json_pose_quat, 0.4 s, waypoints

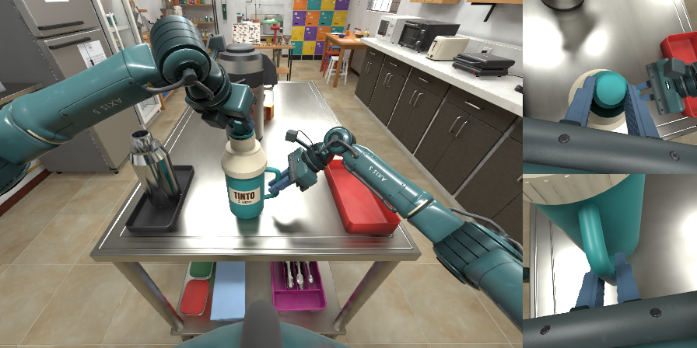R 540 -34 977, 1 71 -70, 100 -2 0, 14. L 537 45 1169, 59 -27 -76, -40 -92 1, 34. Base. Head 0 40. Camera 113 0 1383, 76 0 -64, 0 -100 0
{"right": {"position": [0.540, -0.034, 0.977], "rotation": [0.272, -0.658, -0.645, -0.276], "gripper": 0.014}, "left": {"position": [0.537, 0.045, 1.169], "rotation": [0.075, 0.918, -0.191, 0.339], "gripper": 0.034}, "base": [0.000, 0.000, 0.000], "head": [0.000, 0.701]}

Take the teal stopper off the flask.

{"right": {"position": [0.541, -0.034, 0.971], "rotation": [0.274, -0.660, -0.641, -0.281], "gripper": 0.007}, "left": {"position": [0.538, 0.045, 1.182], "rotation": [0.077, 0.918, -0.192, 0.339], "gripper": 0.024}, "base": [0.001, -0.001, 0.001], "head": [-0.001, 0.699]}
